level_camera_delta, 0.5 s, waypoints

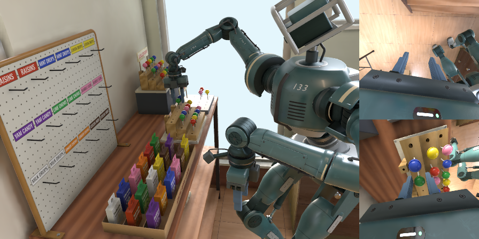R -52 547 1332, 4 100 -7, 97 -6 -23, 33. L 121 562 625, 0 100 0, 42 0 91, 53. Base. Camera 686, -4 44 90, 100 9 0

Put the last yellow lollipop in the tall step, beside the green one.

R506460510500500500500 B500500500
